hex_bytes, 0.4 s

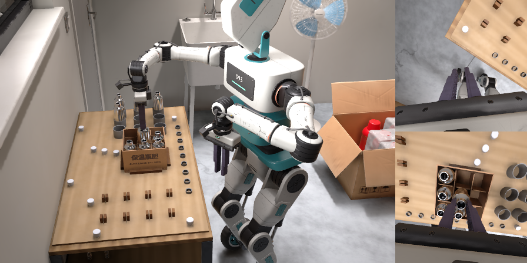R -237 949 1644, 1 100 0, -13 0 99, 27. L 84 938 1291, 0 100 0, -75 0 67, 20. Base. Camera 1145, 0 51 86, 100 0 0

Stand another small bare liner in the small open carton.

8058069CD800800800D1E800800800800800800D87800800800
